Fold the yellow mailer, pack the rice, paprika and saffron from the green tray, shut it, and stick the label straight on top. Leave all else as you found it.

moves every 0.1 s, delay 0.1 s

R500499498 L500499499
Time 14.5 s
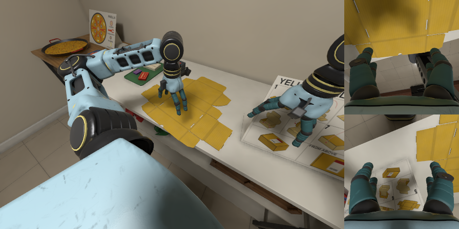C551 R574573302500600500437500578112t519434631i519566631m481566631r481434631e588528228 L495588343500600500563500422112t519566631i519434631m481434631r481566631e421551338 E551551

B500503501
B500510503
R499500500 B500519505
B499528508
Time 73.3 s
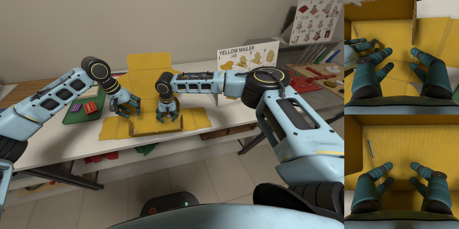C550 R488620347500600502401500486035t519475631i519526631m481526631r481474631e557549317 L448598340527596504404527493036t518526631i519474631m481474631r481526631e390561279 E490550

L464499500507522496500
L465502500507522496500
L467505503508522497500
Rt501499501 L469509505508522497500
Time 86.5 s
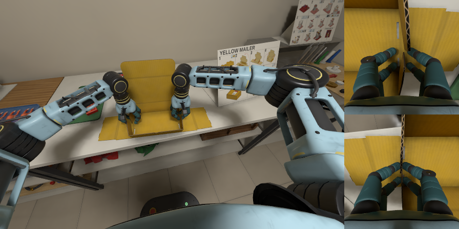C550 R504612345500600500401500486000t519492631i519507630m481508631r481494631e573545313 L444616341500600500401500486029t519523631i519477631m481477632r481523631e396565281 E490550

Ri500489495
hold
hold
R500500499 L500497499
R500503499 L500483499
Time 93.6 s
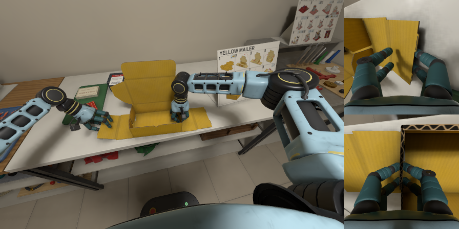C550 R504620347500600501401500486000t518493629i519505629m481507630r481494630e572548314 L414615335547588506413548488036t519526631i519474631m481474631r481526631e375568256 E490550

L518458502502500483500
L518458503503500478500
L520461503503500476500t500499500
L522465503504500475500
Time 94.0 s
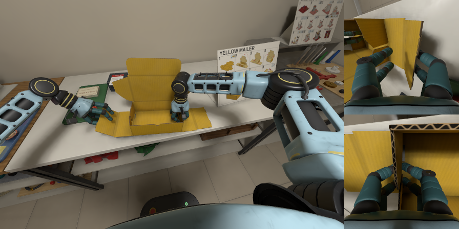C550 R504620347500600501401500486000t518493630i519505629m481506630r481494630e572548314 L420601336563577509424564489037t519527631i519474631m481474631r481527631e375567255 E490550

L525469504504500475500r500498500
L529474504503501475500t500498500e503508501
L533478505503501475500
L539483506503500475500t499497499r500497499
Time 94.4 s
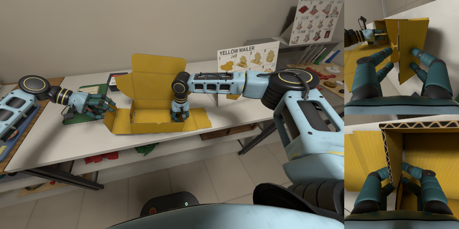C550 R504620347500600501401500486000t518492630i519505629m481506629r481494631e572548315 L428591337580558511442581492037t519527631i519474631m481474631r481527631e376569255 E490550

L542488506503500475500
L540499506503500478500t500499500
L531509504503500483500t500501500r500501500
L514524502501499492500
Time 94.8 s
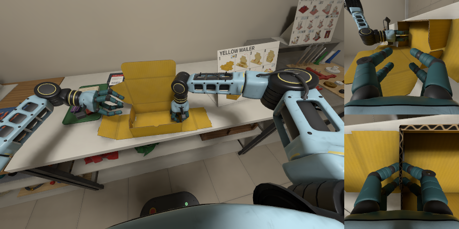C550 R504620347500600501401500486000t518493630i519505629m481506630r481494631e572548314 L441586338593533512467594495034t518524631i519474631m481474631r481525631e378575257 E490550

L499533500500499501500
L494534499499500510500
L496527499498500517500e497492502
L501518500497500521500e496485506
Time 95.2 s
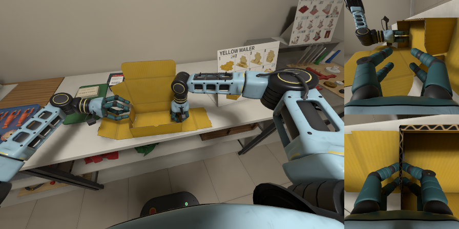C550 R504620347500600501401500486000t518493630i519505629m481506630r481494630e572548314 L443595339595530513470595496035t518526631i519474631m481474631r481526631e380580256 E490550

L504512500496499524500
L506507501497499524500
L507504501499498525500t501503501
L508503502501496524500t501506502
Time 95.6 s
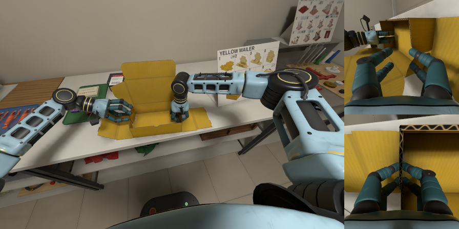C550 R504620347500600501401500486000t518493630i519505629m481506630r481494630e572548315 L444601339584553512447585493030t518521630i519474631m481474631r481526631e379574258 E490550

L508503502503494524500t501509503
L508504502504493523500t500510503
L507504502506492523500t500512503
L507506502507492522500t500514503
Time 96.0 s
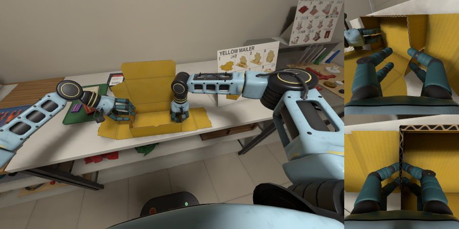C550 R504620347500600501401500486000t518493630i519505629m481506630r481494630e571548315 L445601340565574517426567491029t519519629i519474631m481474631r481526631e378569261 E490550

L507507502509493521500t500515503
L507508502510493521500t500516503
L507510502511493521500t500517503
L506511503512494521500t501518503
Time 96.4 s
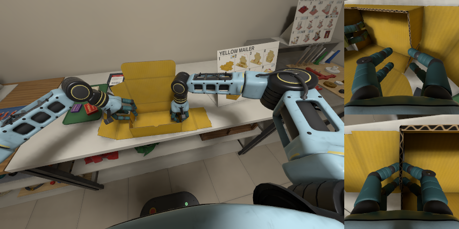C550 R504620347500600501401500486000t518493630i519505629m481506630r481494630e571548315 L446602341542586530412547489030t518520630i519474631m481474631r481526631e379566263 E490550

L505513503512494520500t501519503
L504514503513495520500t501519503
L504515503514495519500t502519503e507501510
L504511504516496518500t501505501
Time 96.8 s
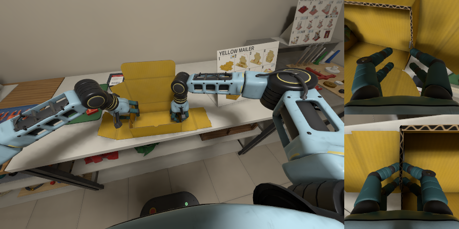C550 R504620347500600501401500486000t518493630i519505629m481506630r481494630e571548315 L447605342515588546403523487045t518536633i519474631m481474631r481526631e382565268 E490550

L504507503517497517500t500491499
L503507503518498517500t499487498
L502507503517499515500t499501498i500503500m500503500r500497500
L500506502513499511500t500494499
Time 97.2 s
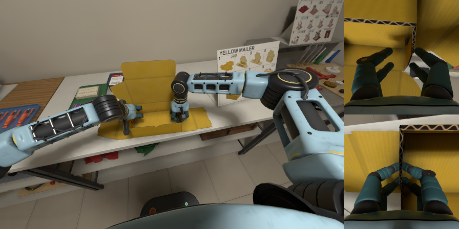C550 R504620347500600501401500486000t518493630i519505629m481506630r481494630e571548315 L447608343498580561401508487041t519531632i519474631m481474631r481526631e384566270 E490550

R502509498 L497504501509499506500t500494500
R502507498 L495504500t500495500
R502505498 L495504500503500501500t500495500
R502503498 L497506500t500497499i500505499m500505499r500495499
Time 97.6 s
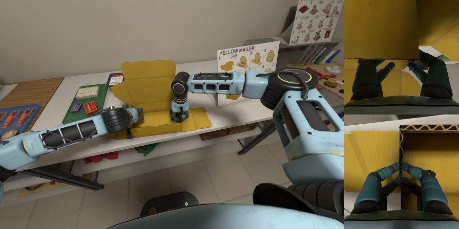C550 R504620347500600501401500486000t518493630i519505629m481506630r481494630e571548314 L446609344490571570401500486033t519526631i519477631m481477631r481523631e384568270 E490550

R502501498 L500508500t500497500i500500499m500499500r500500501
R502499498 L501507499i500499500m500499500
R502498498 L502504499
Lr500501500
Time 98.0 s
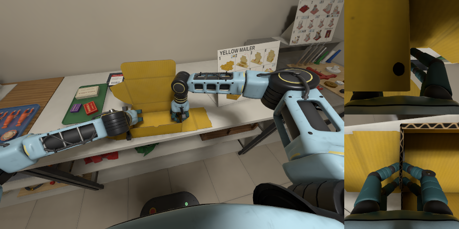C550 R504619346500600500401500486000t518493630i519505630m481507630r481494630e572548314 L445612344490570571401500487029t518523631i519478631m481478631r481523631e384569268 E490550

hold
R500499499
L500500499t500495500i500505500m500505500r500494500
Lr500495500
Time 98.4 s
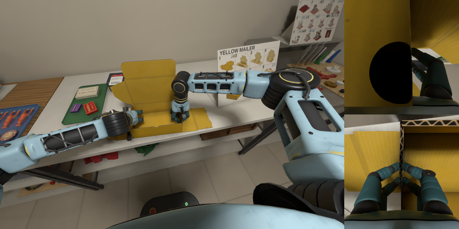C550 R504619346500600500401500486000t519493630i519505630m481507630r481494631e572548314 L446612344490570571401500487030t518523631i519477631m481477631r481523631e384569268 E490550

Lt500495500i500505500m500505500r500495500
Lt500495500i500505500m500505500r500494500
Lt500495500i500505500m500505500r500495500
Lt500494500i500505500m500505500r500495500
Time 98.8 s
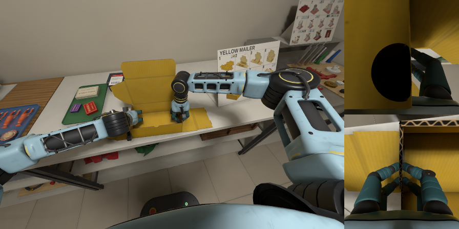C550 R504619346500600500401500486000t519493630i519505630m481507630r481494631e572548314 L446612344490570571401500487019t518517631i519482631m481482631r481518631e384569268 E490550

Lt500494500i500505500m500505500r500494500
Lt500494500i500505500m500505500r500495500
Lt500494500i500505500m500505500r500495500
Lt500494500i500505500m500505500r500494500
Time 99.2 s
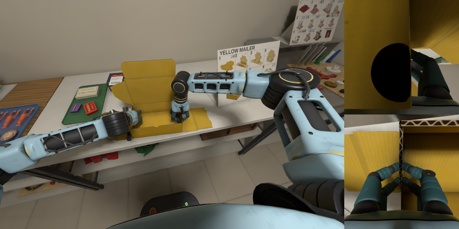C550 R504619346500600500401500486000t519493630i519505630m481507630r481494631e572548314 L446612344490570571401500487006t518511631i519488631m481488631r481511631e384569268 E490550

Li500505500m500505500r500494500
Lt500499500i500501500m500505500r500499500
Lt500491495i500513493m500512494r500488493
Lt500483490i500525485m500523486r500475485
Lt500477485i500533477m500532477r500467476
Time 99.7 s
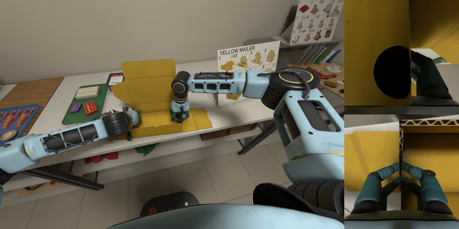C550 R504619346500600500401500486000t519493630i519505630m481507630r481494631e572548314 L446612344490570571401500487000t518506631i519491631m481493631r481507631e384569268 E490550

Li500532478m500531478r500468477
Lt500479487r500469478
hold
hold
hold
hold
Ri500471480m500469478
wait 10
L500499498
hold
L500499498
hold
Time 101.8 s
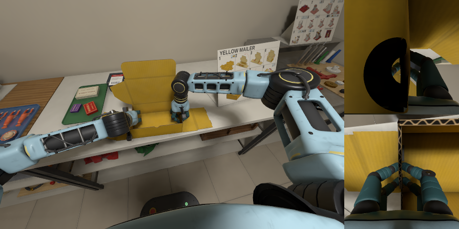C550 R504619346500600500401500486000t519493630i519505629m481507630r481494631e572548314 L446612343490570571401500487000t519505630i519492631m481494631r481506630e384569268 E490550

hold
Rt500516492i500476485m500473483r500528483 Lt500489495i500518491m500517491r500483491
Rt500513493i500480488m500477486r500524486 Lt500499500i500499500m500501500r500501500
Rt500511495i500482491m500480489r500521489 Lt500502500i500498500m500498500r500502500
Rt500510496i500485492m500482490r500519490 Lt500504500i500496500m500496500r500504500
Rt500509496i500486493m500483491r500518491 Lt500511499i500490499m500490499r500510499
